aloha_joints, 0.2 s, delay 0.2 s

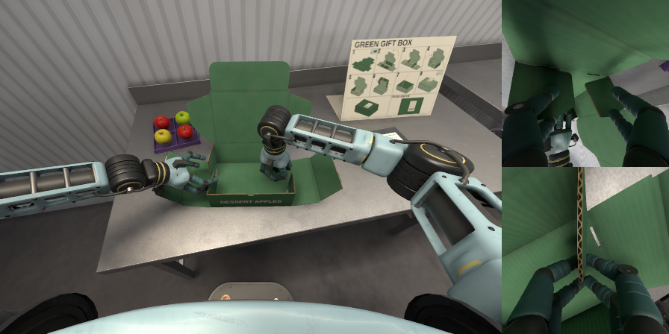R joints 71 23 -84 89 -112 94 -1, 479 -81 35, 2 -12 -99, -42 -90 10, 0, tips 19 -6 129, 19 6 129, -19 5 130, -19 -5 130. L joints 90 72 -118 125 -121 19 94, 459 146 70, 47 -58 -66, 85 51 16, 71, tips 19 44 131, 19 -43 131, -19 -44 131, -19 43 131. Torso joints 671. Base. Head 0 54. Camera 126 1 561, 59 0 -81, 0 -100 0
[1.563, 1.258, -2.067, 2.182, -2.118, 0.328, 1.649, 0.64, 0.019, 0.044, 0.131, 0.019, -0.043, 0.131, -0.019, -0.044, 0.131, -0.019, 0.043, 0.131, 1.231, 0.406, -1.462, 1.547, -1.950, 1.634, -0.009, 0.00, 0.019, -0.006, 0.129, 0.019, 0.006, 0.129, -0.019, 0.005, 0.130, -0.019, -0.005, 0.130, 0.671, 0.000, 0.000, 0.000, 0.002, 0.943]

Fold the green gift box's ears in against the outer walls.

[1.555, 1.258, -2.066, 2.179, -2.138, 0.323, 1.652, 0.69, 0.019, 0.044, 0.131, 0.019, -0.050, 0.131, -0.019, -0.044, 0.132, -0.019, 0.044, 0.131, 1.188, 0.446, -1.451, 1.593, -1.975, 1.562, 0.067, 0.00, 0.018, 0.016, 0.115, 0.019, -0.027, 0.105, -0.019, -0.031, 0.101, -0.019, 0.031, 0.102, 0.670, 0.000, 0.000, 0.000, 0.003, 0.943]
